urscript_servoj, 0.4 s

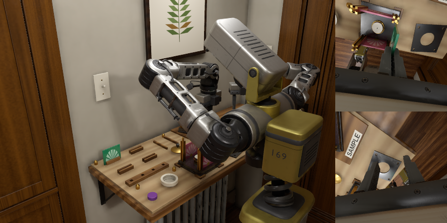R joints 138 83 -123 126 -77 98 -93, 319 -340 183, 0 0 -100, -71 -70 0, 48. L joints 120 3 -97 101 -61 80 -89, 308 -70 208, 0 0 -100, -5 -100 0, 3. Torso joints 418. Base. Camera -369 841 702, 66 -66 -37, -71 -70 -2
servoj([2.4086, 1.4420, -2.1522, 2.1904, -1.3480, 1.7183, -1.6148]) # right
rq_move(143) # right
servoj([2.0904, 0.0468, -1.6918, 1.7609, -1.0681, 1.3948, -1.5594]) # left
rq_move(248) # left
set_torso([0.418])
set_base([0.000, 0.000, 0.0000])

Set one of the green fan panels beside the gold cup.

servoj([2.0572, 0.0395, -1.7265, 1.7845, -1.1100, 1.3529, -1.5332]) # left
rq_move(255) # left
set_base([0.000, 0.000, 0.0001])
